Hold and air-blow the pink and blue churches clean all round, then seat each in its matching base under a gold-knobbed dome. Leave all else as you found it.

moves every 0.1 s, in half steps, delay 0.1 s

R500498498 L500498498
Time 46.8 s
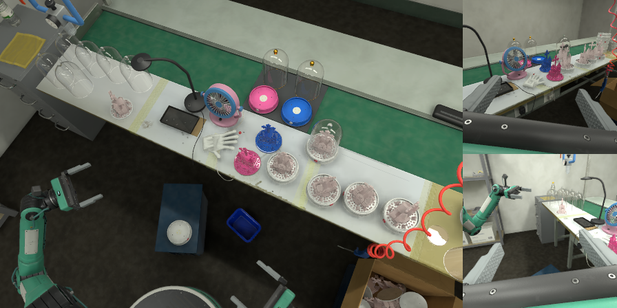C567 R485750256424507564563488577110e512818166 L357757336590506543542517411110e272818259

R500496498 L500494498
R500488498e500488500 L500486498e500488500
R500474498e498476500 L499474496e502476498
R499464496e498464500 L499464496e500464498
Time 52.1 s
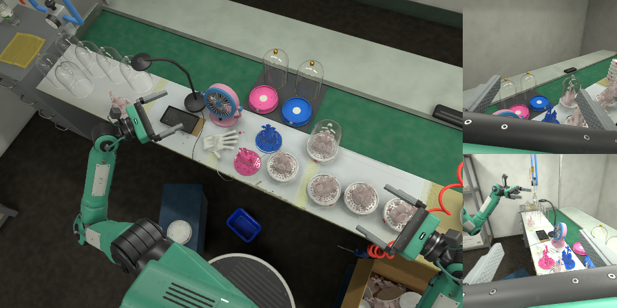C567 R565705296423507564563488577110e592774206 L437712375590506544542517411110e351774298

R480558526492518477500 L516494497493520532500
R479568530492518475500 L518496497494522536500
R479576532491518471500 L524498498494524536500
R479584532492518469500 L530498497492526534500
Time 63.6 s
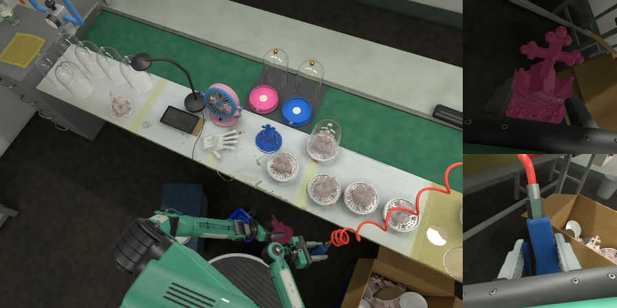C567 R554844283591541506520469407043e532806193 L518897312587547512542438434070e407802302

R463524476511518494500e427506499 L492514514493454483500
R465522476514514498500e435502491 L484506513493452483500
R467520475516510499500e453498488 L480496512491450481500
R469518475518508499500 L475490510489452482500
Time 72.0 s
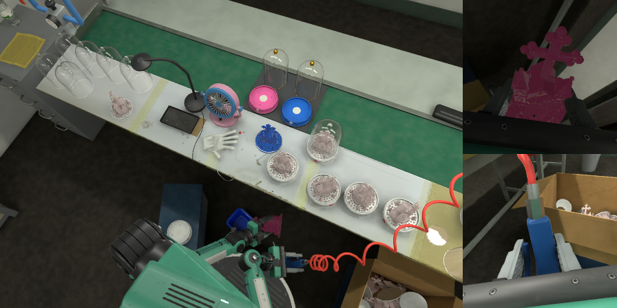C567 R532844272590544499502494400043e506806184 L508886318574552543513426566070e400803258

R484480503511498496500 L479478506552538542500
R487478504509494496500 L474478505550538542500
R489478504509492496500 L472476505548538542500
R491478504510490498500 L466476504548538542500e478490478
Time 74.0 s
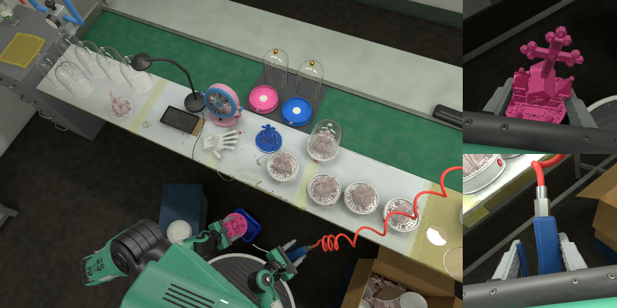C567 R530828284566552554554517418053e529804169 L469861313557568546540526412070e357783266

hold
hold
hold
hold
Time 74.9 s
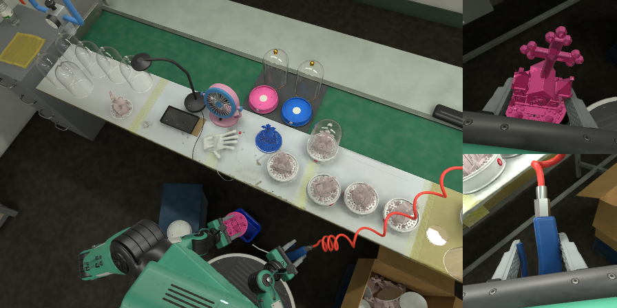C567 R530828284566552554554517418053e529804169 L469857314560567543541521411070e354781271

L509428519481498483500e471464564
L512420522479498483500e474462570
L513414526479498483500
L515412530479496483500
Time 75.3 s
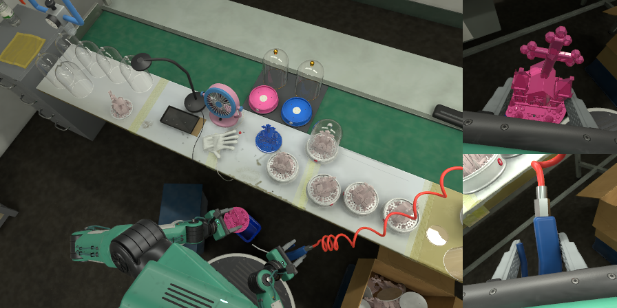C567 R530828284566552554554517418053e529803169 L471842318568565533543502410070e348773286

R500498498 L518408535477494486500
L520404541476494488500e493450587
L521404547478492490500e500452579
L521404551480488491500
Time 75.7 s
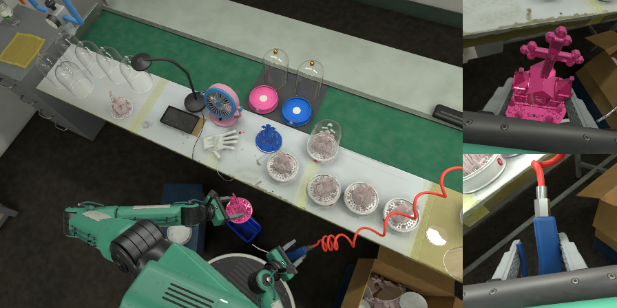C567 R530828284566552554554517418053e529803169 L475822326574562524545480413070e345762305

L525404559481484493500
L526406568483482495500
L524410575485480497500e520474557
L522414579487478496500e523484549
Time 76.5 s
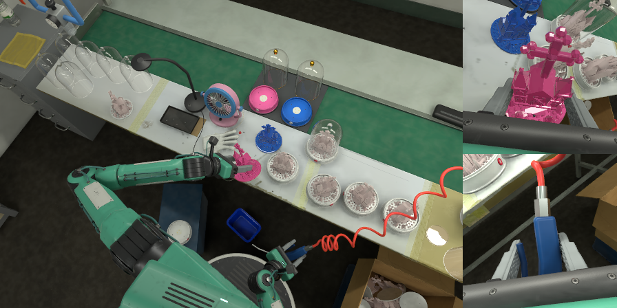C567 R530828284566552554554517418053e529803169 L485784359570565530565457437070e354751332

R500498498 L517442595492468503500
L518452598495468505500
L520462600495468507500
L522474600495468509500
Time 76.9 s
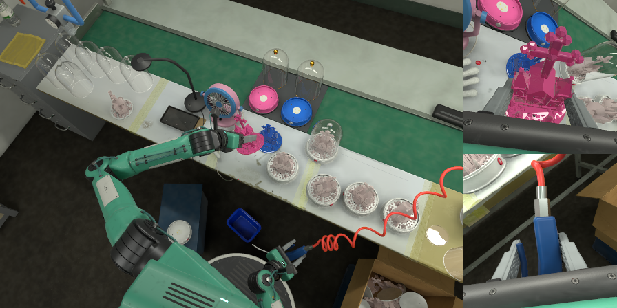C567 R530828284566552554554517418053e529804169 L489772380560569540579456457070e367756342

L526486601498466511500e598526539
L528498599499466514500e606524538
L529508594499466516500
L531516592501466518500
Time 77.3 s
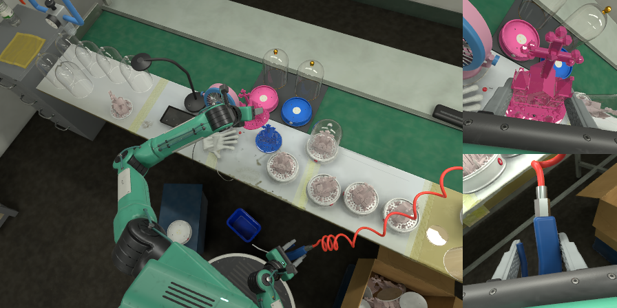C567 R530828284566552554554517418053e529803169 L495769403542575550591463479070e388761351

L528524587502468522500
L525532581504470524500
L520536576506470523500
L516540568506472523500
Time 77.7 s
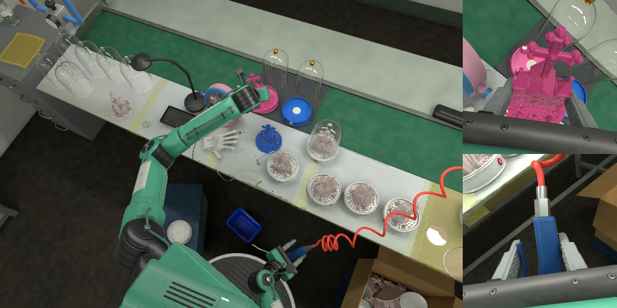C567 R530828284566552554554517418053e529803169 L502775423516580558598479502070e411760358

L512544557506476521500
L508544547507480519500
L505544538507484517500
L501544528504488513500
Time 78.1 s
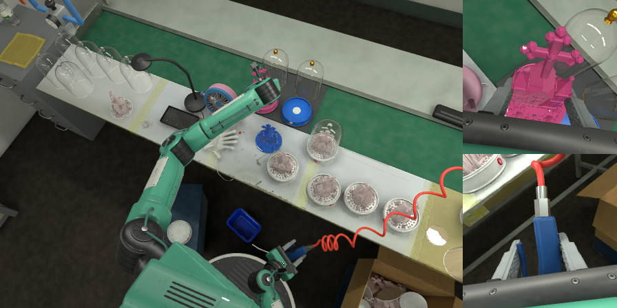C567 R530828284566552554554517418053e529803169 L506784437492578562598494521070e428758360

L499544516
L499538506502500502500
L498522498
hold
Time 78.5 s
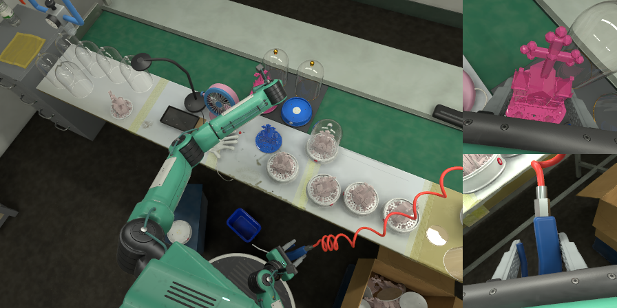C567 R530828284566552554554517418053e529803169 L506794442484576562597500526070e435758359

hold
hold
hold
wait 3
L501506494502498500500
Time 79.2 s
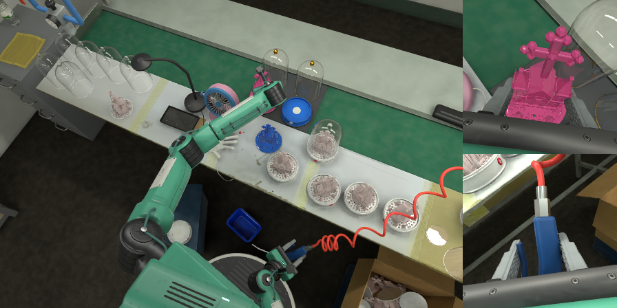C567 R530828284566552554554517418053e529803169 L506795442484576563597499526070e435759359

L501518494504498501500
L501522496
L500520498
L498512502
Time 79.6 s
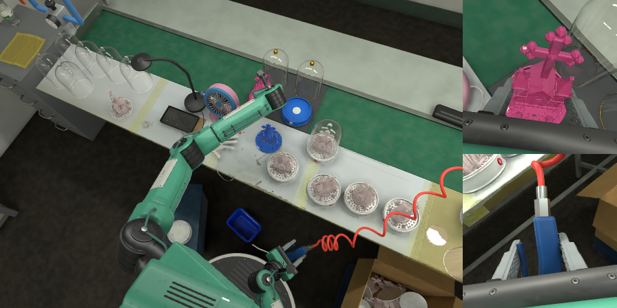C567 R530828284566552554554517418053e529803169 L506799441483575564596500527070e435760358

L497506505
L497502509502500500500
L497502509506500501500
L500504502513500502500
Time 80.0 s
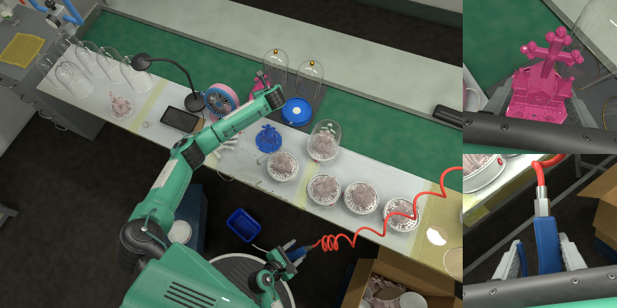C567 R530828284566552554554517418053e529803169 L506802443483574565596499527070e436760358

L501508494517500505500
L502508489519500507500
L504508487519500505500
L502504489
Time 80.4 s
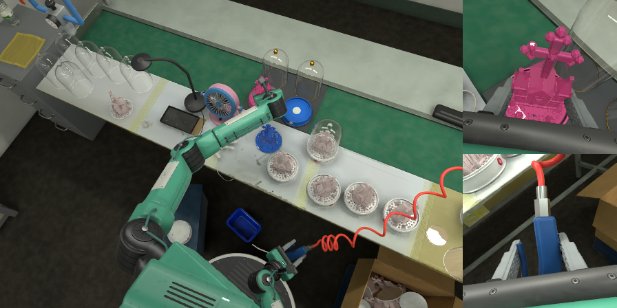C567 R530828284566552554554517418053e529803169 L506804442480565573596499527070e435763356

L501498494504500501500
L500498498
hold
L500500498500500500522
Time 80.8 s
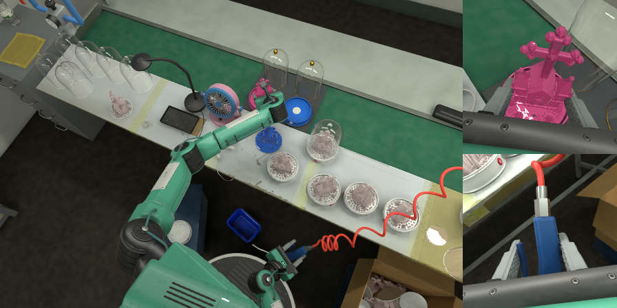C567 R530828284566552554554517418053e529803169 L506804441480562576596499527070e435764355

hold
hold
hold
L499494496
L501482492
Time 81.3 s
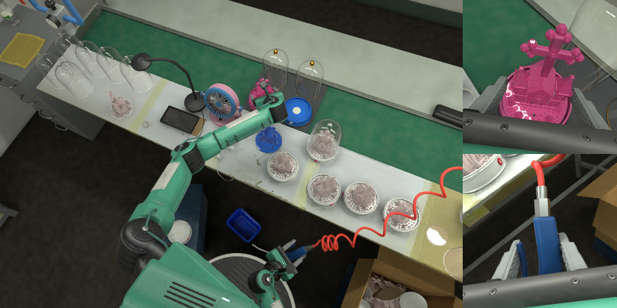C567 R530828284566552554554517418053e529803169 L506805441480562576596499527092e435764355

L503466483
L506448477
L507436470
L506434462496504499500
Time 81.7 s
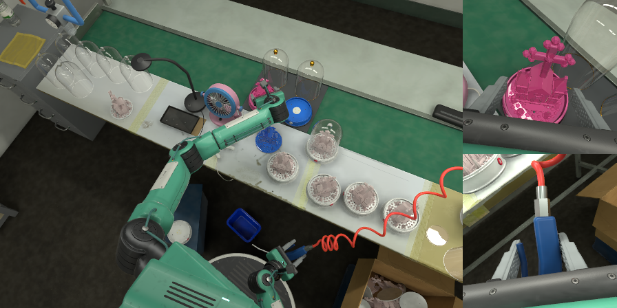C567 R530828284566552554554517418053e529803169 L507798438480562576596499526092e433763356

L504440453491510497500
L500448443491516494500
L497454436490520492500
L494462430488524492500
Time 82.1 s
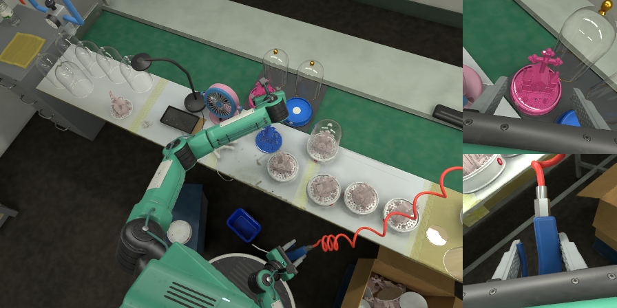C567 R530828284566552554554517418053e529803169 L508785429487566574598497519092e427762358

L491468426490528492500
L490478423493530493500
L488484421495532493500
L486492419497534492500
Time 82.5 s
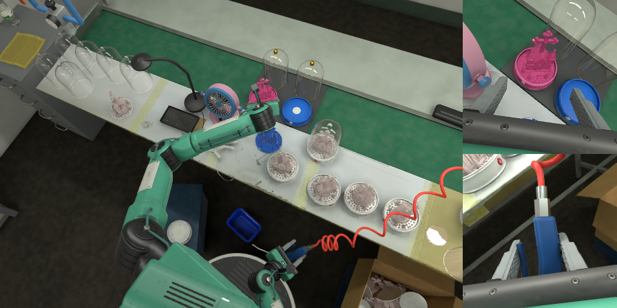C567 R530828284566552554554517418053e529803169 L505778413506571570600492499092e413762357

L486500421501534494500e429506478
L485512426503530495500
L484522432506528497500
L485532440508526501500
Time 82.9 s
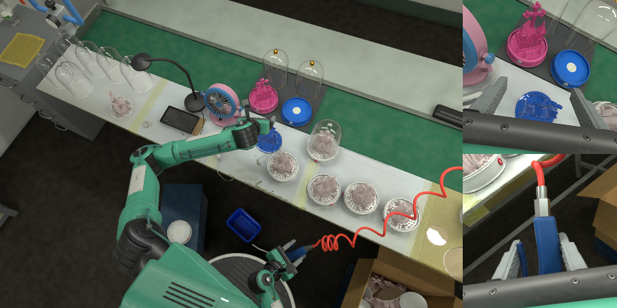C567 R530828284566552554554517418053e529803169 L502778396527570566596487475092e397763353

L485542448511522504500
L486552458511518506500
L488558470513514506500
L494558479514510508500
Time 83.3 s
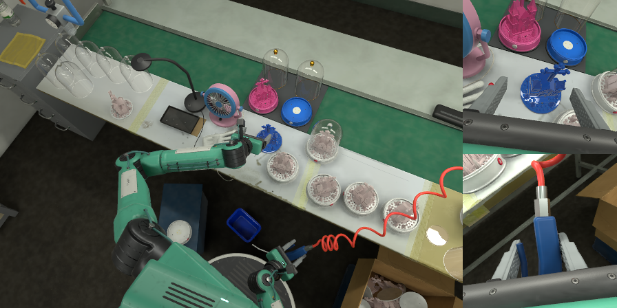C567 R530828284566552554554517418053e529803169 L498787385536566566590492458092e385763348

L499552484512508508500
L502530489
hold
L499500496500500500500
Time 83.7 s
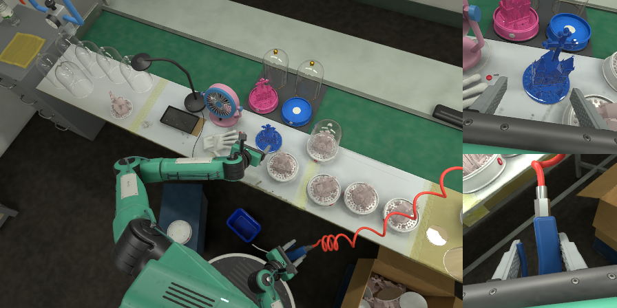C567 R530828284566552554554517418053e529803169 L497798382538562569588499453092e383766345

hold
L502498500
L511504506498498500500
L523512514494496501500
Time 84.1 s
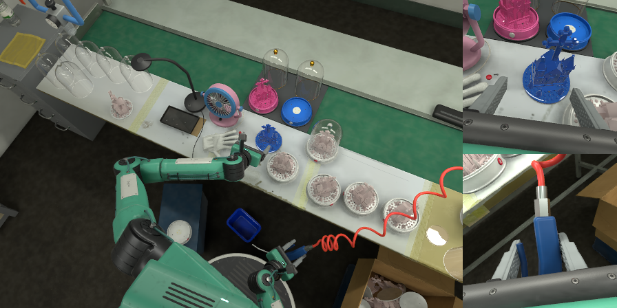C567 R530828284566552554554517418053e529803169 L497798382538562569588499453092e383766345

L530518519492494503500
L531520523492494503500
L529522523494494503500
L527522524496494501500
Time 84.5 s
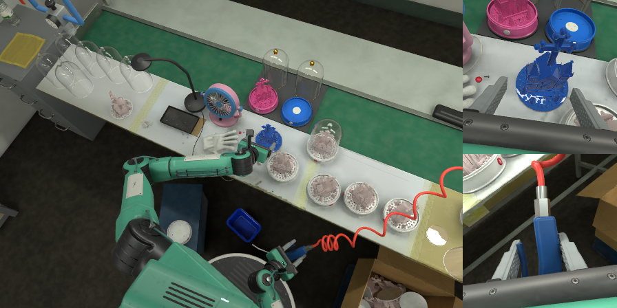C567 R530828284566552554554517418053e529803169 L503803386534566567590498456092e391769346

L520522523
L512518520498500500500
L507514515
L506508509
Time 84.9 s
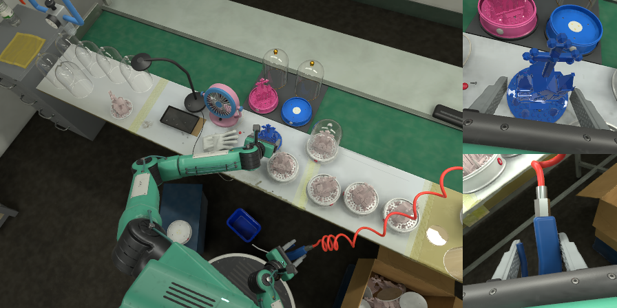C567 R530828284566552554554517418053e529803169 L508808391532568566591498458092e397771346

hold
L500498498
L500498498502500500473
hold
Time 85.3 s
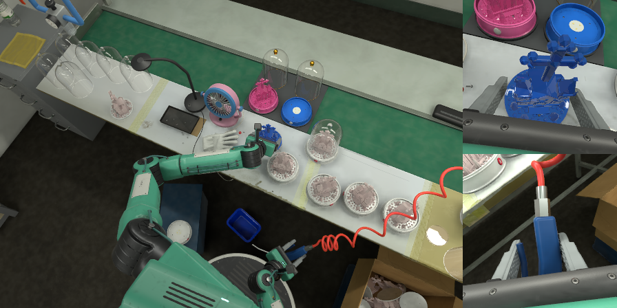C567 R530828284566552554554517418053e529803169 L509810393532568566591498458092e398772346

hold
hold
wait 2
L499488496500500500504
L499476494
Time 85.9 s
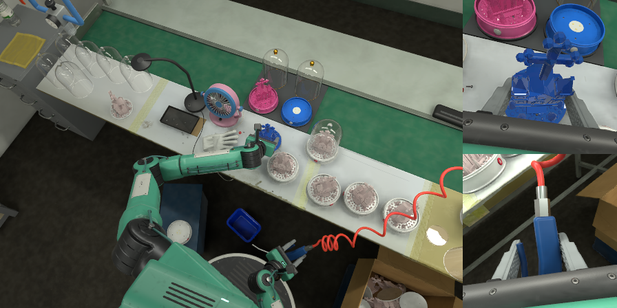C567 R530828284566552554554517418053e529803169 L509810393532568566591498458072e398772346

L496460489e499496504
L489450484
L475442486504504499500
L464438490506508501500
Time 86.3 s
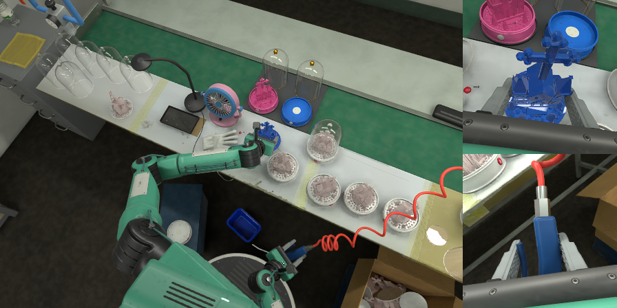C567 R530828284566552554554517418053e529803169 L507802391532568566591498458072e397770347

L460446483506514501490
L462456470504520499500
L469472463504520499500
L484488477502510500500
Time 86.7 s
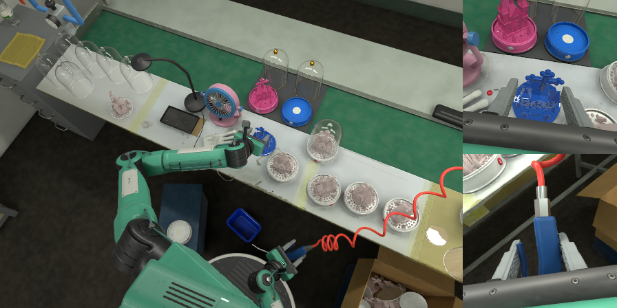C567 R530828284566552554554517418053e529803169 L499791387539565565586500449063e384761349

L499496492
hold
L500502498500500500529
L501512496502498500500
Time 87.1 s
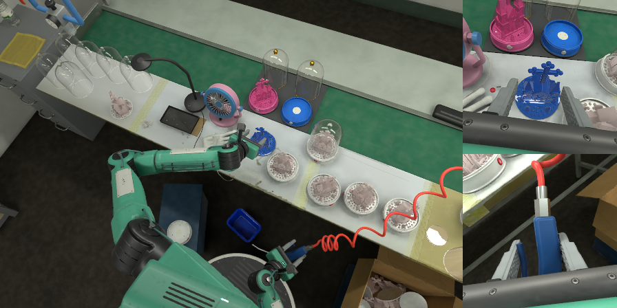C567 R530828284566552554554517418053e529803169 L497789384542565564583500445063e381759349

L505524495502494498500
L508532497502492498500
L510534498502492498500
L510536500502494498500
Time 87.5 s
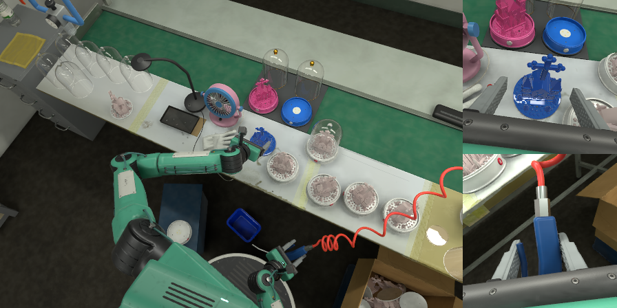C567 R530828284566552554554517418053e529803169 L498795384540564566585499448092e382763347

L511536502502494498500
L509532505502494500500
L509528506502494500500
L510524508
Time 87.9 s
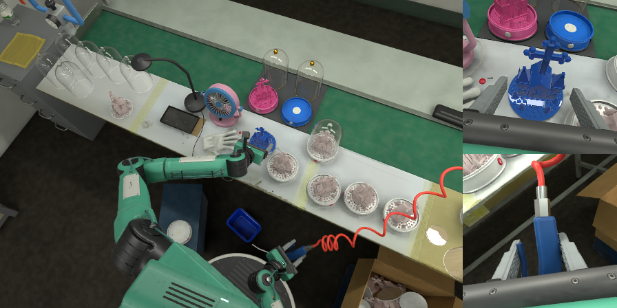C567 R530828284566552554554517418053e529803169 L500803385538562568588499452092e386768345

L508520511
L506514511
L508508509
L505504507
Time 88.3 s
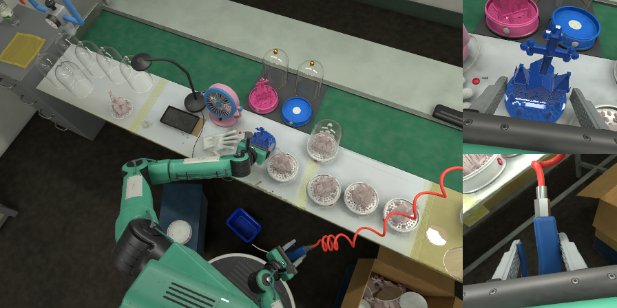C567 R530828284566552554554517418053e529803169 L502808388537562569589499454092e388770344

L503500504
hold
L500498498500498498500
L500498498500498498473
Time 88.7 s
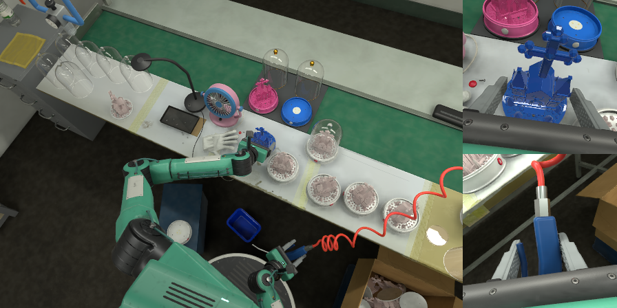C567 R530828284566552554554517418053e529803169 L503809389537562569589499454092e389771344

L500498498500500500500
hold
hold
hold
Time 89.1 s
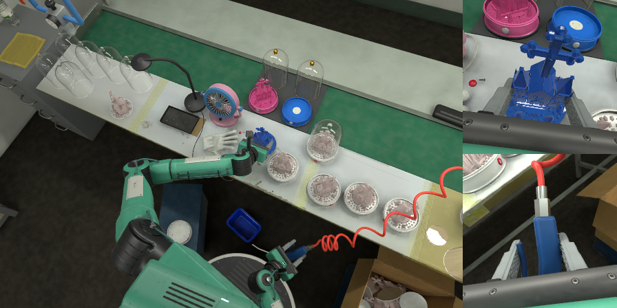C567 R530828284566552554554517418053e529803169 L503809389537562569589498454070e389771344

hold
L499486496
L499474494
L496462489
L491454481
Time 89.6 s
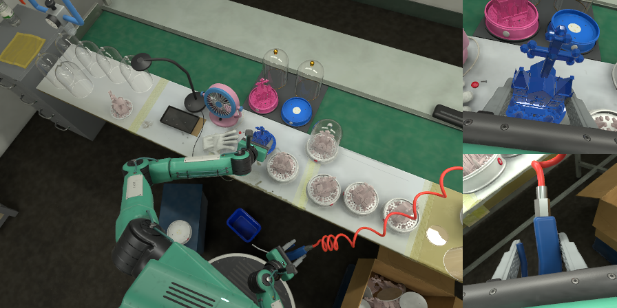C567 R530828284566552554554517418053e529803169 L503806389537562569589498454070e389770344

L481446483504504499500
L471444487506508501500
L468452479504514501500
L470460469502518500500
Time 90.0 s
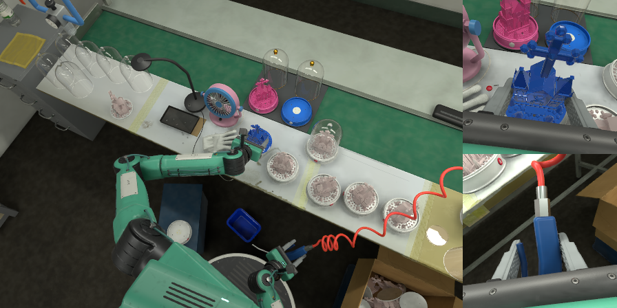C567 R530828284566552554554517418053e529803169 L498795386540560569587500450070e383764346

L474468456500524500500
L478474445500528500500
L481484436498530500500
L483494430494534501500
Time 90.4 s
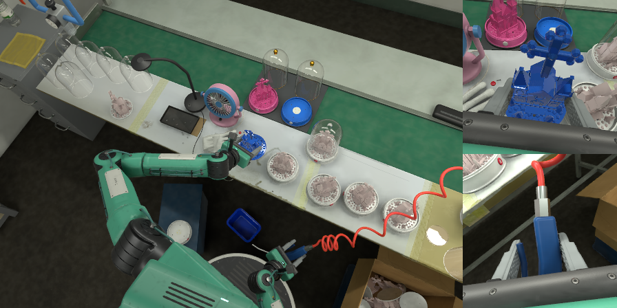C567 R530828284566552554554517418053e529803169 L492789375552560560576500435070e371753346

L486504423492536501500
L489512417492536499500
L490522412490538500500
L492532408486538500500
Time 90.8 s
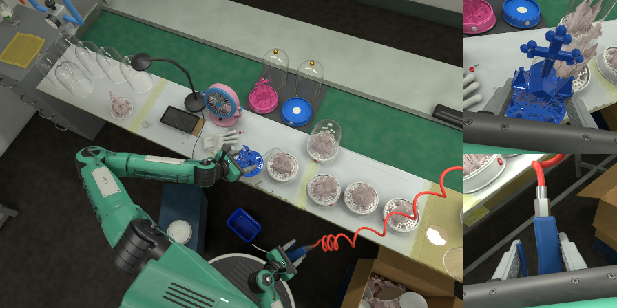C567 R530828284566552554554517418053e529803169 L488790358566563541555495417070e361742345

L492544408486538499500
L490558408486536499500
R502496500499498492500 L489572413484534499500
R506494499497498484500 L487586415484532499500
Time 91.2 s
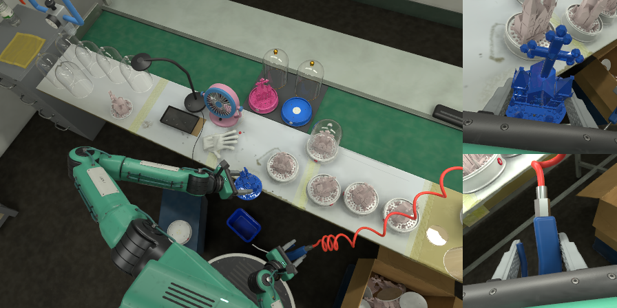C567 R530828284566552554555516418053e529803169 L486801338575565514530485406070e357737343

R508494501497498482500 L484598422483528497500
R509492503497496482500 L480614420480524500500
R509494506497496482500 L488618433482522499500
R511494506497496484500 L485610440487520498500
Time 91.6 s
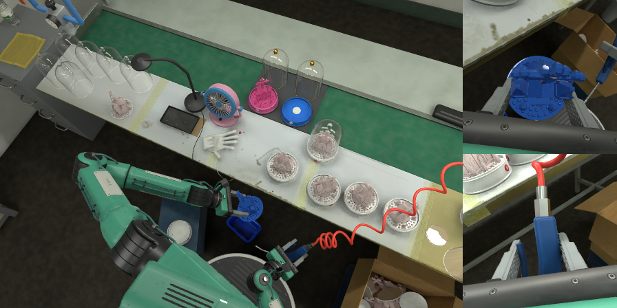C567 R532827285571544555558506419053e530804171 L483823322577563491510474404071e358744342

R511494504496496489500 L482608444489518496500
R509496503496496491500 L483606450491514495500
R509496505496498491500 L484600456493512497500
R509494506497498492500 L485590462495512497500
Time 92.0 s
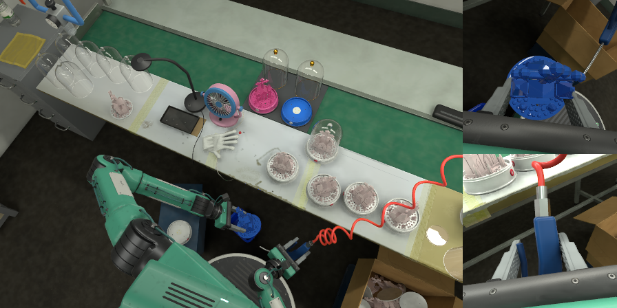C567 R534826287573539555561498421053e532804172 L480848310577559476497466406071e366754342

R509494505497498494500 L487578470495512497500
R507496503497498496500 L487564474495510497500
R504496501498498498500 L493536485
L497510494500502500500
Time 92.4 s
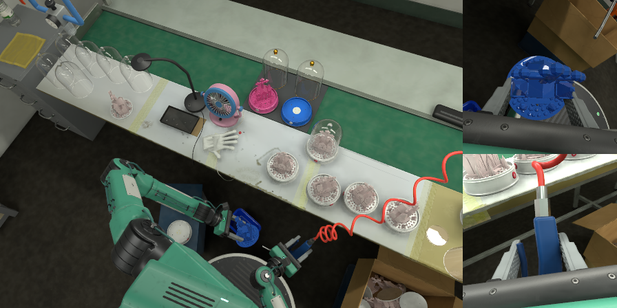C567 R536826288574538555562494422053e534804174 L477864304576556468489463408071e374763342

hold
hold
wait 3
R502500498 L502498498
hold
